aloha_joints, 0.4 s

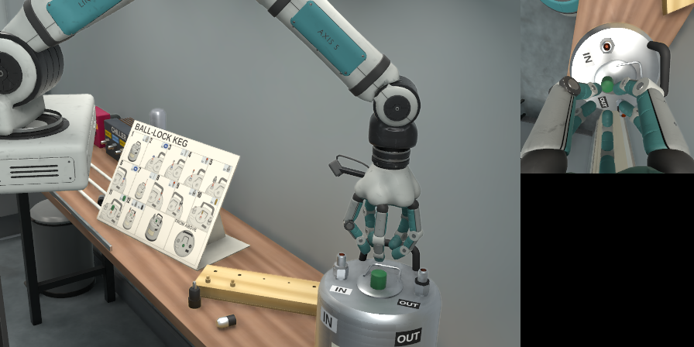R joints 17 47 85 0 48 -8, 645 -181 319, 0 0 -100, 99 -17 0, 37, tips 0 -27 146, 26 -8 146, 16 22 147, -15 21 146, -25 -8 146. Torso joints 872. Base. Camera 252 -1190 859, 17 92 -36, 99 -17 2
[0.302, 0.817, 1.484, 0.003, 0.843, -0.136, 0.24, 0.000, -0.027, 0.146, 0.026, -0.008, 0.146, 0.016, 0.022, 0.147, -0.015, 0.021, 0.146, -0.025, -0.008, 0.146, 0.872, 0.000, 0.000, 0.000]

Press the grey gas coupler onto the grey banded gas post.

[0.300, 0.812, 1.491, 0.002, 0.840, -0.133, 0.24, 0.000, -0.027, 0.146, 0.026, -0.008, 0.146, 0.016, 0.022, 0.146, -0.015, 0.022, 0.146, -0.026, -0.007, 0.146, 0.872, -0.011, 0.025, 0.000]
